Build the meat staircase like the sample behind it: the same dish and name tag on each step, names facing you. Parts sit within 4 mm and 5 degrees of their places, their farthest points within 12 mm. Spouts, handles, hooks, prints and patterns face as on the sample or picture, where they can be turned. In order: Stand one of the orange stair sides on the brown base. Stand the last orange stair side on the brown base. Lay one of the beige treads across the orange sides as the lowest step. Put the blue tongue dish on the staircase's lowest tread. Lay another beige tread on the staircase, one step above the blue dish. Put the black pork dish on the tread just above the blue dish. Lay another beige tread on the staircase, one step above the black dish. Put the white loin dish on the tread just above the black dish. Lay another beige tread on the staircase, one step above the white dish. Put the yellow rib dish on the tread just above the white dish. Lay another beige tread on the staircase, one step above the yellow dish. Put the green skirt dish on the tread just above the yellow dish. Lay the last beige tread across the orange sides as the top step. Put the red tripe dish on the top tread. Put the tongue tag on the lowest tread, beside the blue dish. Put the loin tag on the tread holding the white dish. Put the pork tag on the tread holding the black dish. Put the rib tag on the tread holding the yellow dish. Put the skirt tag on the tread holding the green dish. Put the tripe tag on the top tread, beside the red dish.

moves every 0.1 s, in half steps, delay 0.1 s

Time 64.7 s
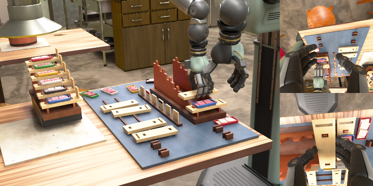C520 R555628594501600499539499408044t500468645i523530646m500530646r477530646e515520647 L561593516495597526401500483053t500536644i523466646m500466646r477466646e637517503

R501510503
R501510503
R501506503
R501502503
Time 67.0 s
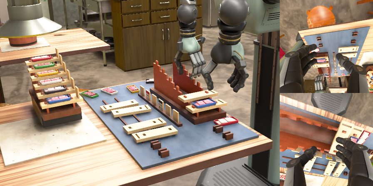C520 R545611608501600499575499434052t500464645i523534646m500534646r477534646e510506663 L561593516495597526401500483053t500536644i523466646m500466646r477466646e637517503

R459464573502438501500e492458579
R460468574502436501500e494464584
R461472577502436501500e497472586
R461476577500436500500e501478588
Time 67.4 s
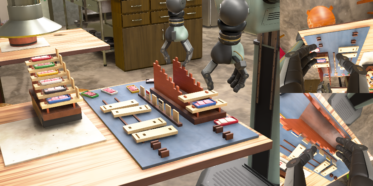C520 R536603624501600500597499475052t500464645i523534646m500534646r477534646e508497682 L561594516495597526401500483053t500536644i523466646m500466646r477466646e637517503

R464480576500436500500
R465484579502434501500
R467488580502434501500
R469492579500434500500
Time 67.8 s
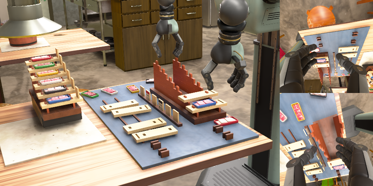C520 R527599640500600500597499524052t500464645i523534646m500534646r477534646e508493702 L561593516495597526401500483053t500536644i523466646m500466646r477466646e637517503

R470496581499434502500e519502588
R472500582501434503500
R476506580502436501500
R477516582500434500500
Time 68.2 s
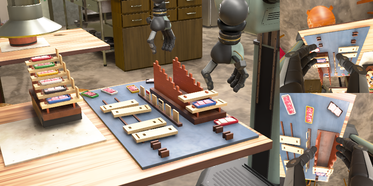C520 R521599657500600500575500566052t500464645i523534646m500534646r477534646e512494722 L561593517495597526401500483053t500536644i523466646m500466646r477466646e637517503

R479524581500436500500
R482536580502436501500e519556579
R484548577502440501500
R487564570502446501500
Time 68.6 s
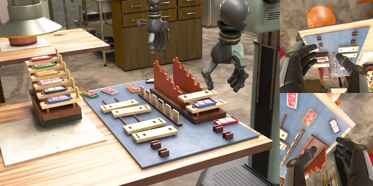C520 R516605674500600500536500593052t500464645i523534646m500534646r477534646e517503741 L561593517495597526401500483053t500536644i523466646m500466646r477466646e637517503

R490578560502452501500e512572551
R495586546500464500500e508578533
R495588531500478500500e503576521
R498576517501488503500e497562510
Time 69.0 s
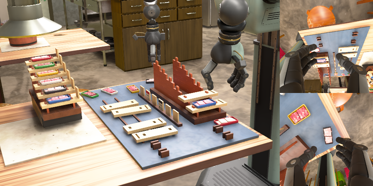C520 R514623686501600500506500600052t500464645i523534646m500534646r477534646e520518752 L561593517495597526401500483053t500536644i523466646m500466646r477466646e637517503

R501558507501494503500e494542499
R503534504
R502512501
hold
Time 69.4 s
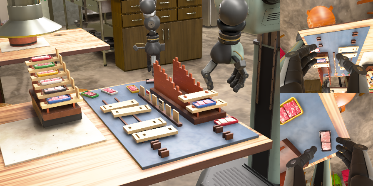C520 R514634688500600500502500600052t500464645i523534646m500534646r477534646e519528753 L561593517495597526401500483053t500536644i523466646m500466646r477466646e637517503

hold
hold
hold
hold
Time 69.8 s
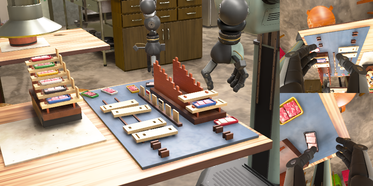C520 R514634687500600500502500600052t500464645i523534646m500534646r477534646e519528753 L561593517495597526401500483053t500536644i523466646m500466646r477466646e637517503

hold
hold
R503486490
R502476474t500505500i500498500m500498500r500498500
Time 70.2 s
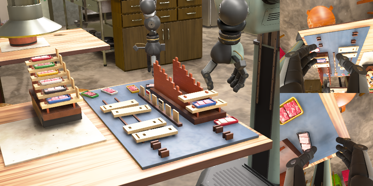C520 R514634687500600500502500600052t500464645i523534646m500534646r477534646e519528753 L561593517495597526401500483053t500536644i523466646m500466646r477466646e637517503

R500482451t500501500i500499500m500499500r500499500
R500496433t500503500
R500512442498500499500t500508499i500495500m500495500r500495500
R501520462t500501500i500499500m500499500r500499500
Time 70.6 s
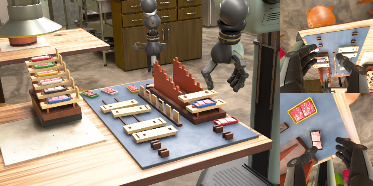C520 R514631676500600500502500600049t500466645i523533646m500533646r477533646e513526743 L561593516495597526401500483053t500536644i523466646m500466646r477466646e637517503

R501514485t500499500i500499500m500499500r500499500
hold
hold
hold
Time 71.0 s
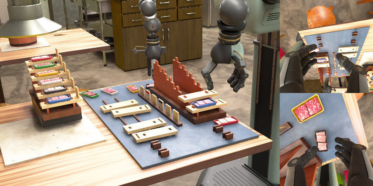C520 R514634673500600500502500600046t500467645i523532646m500532646r477532646e509528738 L561593517495597526401500483053t500536644i523466646m500466646r477466646e637517503

R493506492
R483516485
R480526481
R484530483
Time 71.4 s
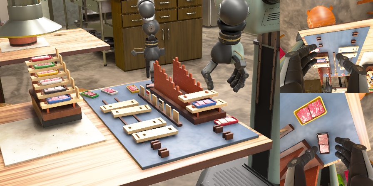C520 R511636670500600499502501600047t500467645i523532646m500532646r477532646e508528736 L561593517495597526401500483053t500536644i523466646m500466646r477466646e637517503

R491530491
R498526499
R501520503
R502512501
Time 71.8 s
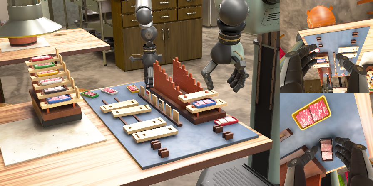C520 R510643668500600500502500600047t500467645i523532646m500532646r477532646e506532732 L561593517495597526401500483053t500536644i523466646m500466646r477466646e637517503

R500506500
hold
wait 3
R501498503
hold
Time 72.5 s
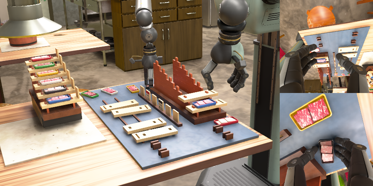C520 R509644668500600499502501600047t500467645i523532646m500532646r477532646e506533732 L561593517495597526401500483053t500536644i523466646m500466646r477466646e637517503

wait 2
Rt500503500i500497500m500497500r500497500
Rt500504500i500495500m500495500r500495500
Rt500504500
Rt500505500i500495500m500495500r500495500
Rt500504500i500495500m500495500r500495500
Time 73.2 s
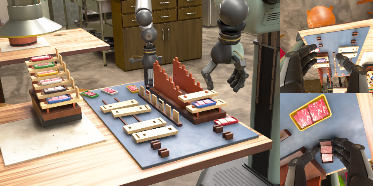C520 R509644668500600499502501600039t500470645i523527646m500527646r477527647e506533732 L561593517495597526401500483053t500536644i523466646m500466646r477466646e637517503

Rt500499500i500495500m500495500r500495500
Rt500503500i500499500m500499500r500499500
Rt500509498i500498499m500498499r500498499
R501500503t500515496i500496499m500496499r500496499
Ri500495498m500495498r500495498
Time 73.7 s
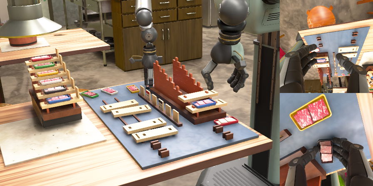C520 R509644668500600499502501600037t500471645i523526647m500526647r477526647e506533732 L561593516495597526401500483053t500536644i523466646m500466646r477466646e637517503

R501488503t500514496i500493498m500493498r500493498
R501470503
R502444501e504468502
R503420499e506454505
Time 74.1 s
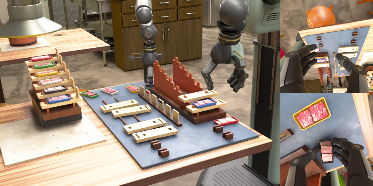C520 R509640668500600499502501600036t500472645i523526646m500526646r477526646e507531733 L561593517495597526401500483053t500536644i523466646m500466646r477466646e637517503

R504402497500502500500e510448512
R504394496500506500500e512448511
R509392487500516500500e509446500
R517396475501528498500e505430480
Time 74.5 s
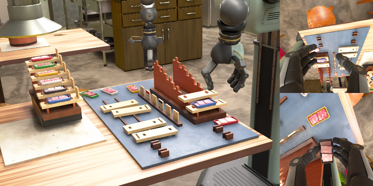C520 R510618667500600499505501600036t500472645i523526646m500526646r477526646e509520736 L561594517495597526401500483053t500536644i523466646m500466646r477466646e637517503

R524408461501542498500e500424460
R533428447500556500500e498424441
R540452439500564500500e492442431
R541468436500570500500e488462427
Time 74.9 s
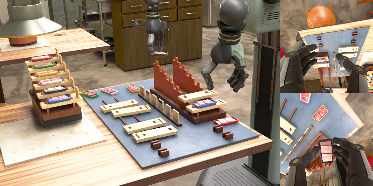C520 R516601658499600500539500592036t500472645i523526646m500526646r477526646e510505729 L561593517495597526401500483053t500536644i523466646m500466646r477466646e637517503

R541480436498572499500e486480426
R542486434498574499500e485488423
R544492435498574499500e487492419
R543498437498572499500e491496419
